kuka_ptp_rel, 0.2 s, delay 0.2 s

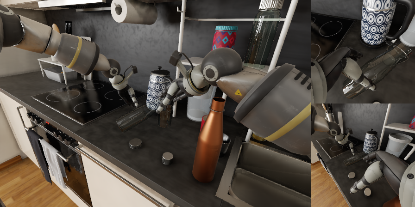R joints 83 24 -64 107 -110 62 -113, 523 120 240, -27 57 -78, 90 43 0, 81, tips 13 -10 103, 18 89 104, 3 90 105, -11 90 102, -24 88 86. L joints -49 131 30 86 108 -32 80, 659 331 120, 9 -56 -82, -70 -62 35, 81, tips 12 11 103, 18 -88 105, 3 -89 105, -11 -90 102, -23 -86 87. Torso joints 265. Camera 163 -94 433, 76 50 -43, 56 -83 3

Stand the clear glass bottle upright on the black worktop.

R: PTP_REL {A1 0.01, A2 -0.01, A3 -0.01, A4 0.04, A5 -0.03, A6 0.02, A7 0.05}
L: PTP_REL {A1 -1.62, A2 1.89, A3 -0.89, A4 0.16, A5 -1.69, A6 2.45, A7 3.28}
